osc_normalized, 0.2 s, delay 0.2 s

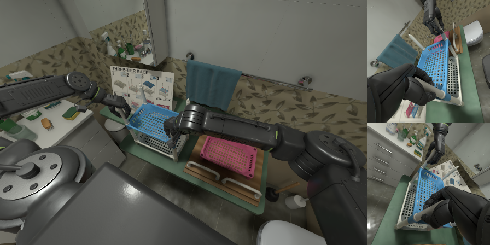R 348 213 255, -1 0 -100, 36 93 -1, 9, tips 12 28 104, 20 48 105, 5 52 105, -9 36 47, -18 35 43. L 335 461 256, 0 0 -100, -67 74 0, 10, tips 12 -28 104, 20 -50 104, 5 -50 104, -9 -36 47, -18 -35 43. Base. Head 28 52. Camera 114 34 709, 55 30 -78, 47 -88 0

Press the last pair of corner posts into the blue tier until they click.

[0.003, 0.001, 0.004, 0.000, 0.000, 0.000, 1.00, -0.001, -0.007, 0.005, 0.002, 0.006, 0.005, 0.000, 0.000, 0.000, 0.000, 0.000, 0.000, 0.000, 0.000, 0.000, 0.006, 0.004, 0.005, -0.003, 0.000, 0.004, 1.00, 0.000, 0.000, 0.000, 0.000, 0.000, 0.000, 0.000, 0.000, 0.000, 0.000, 0.000, 0.000, 0.000, 0.000, 0.000, 0.000, 0.000, 0.000, 0.000, 0.000]
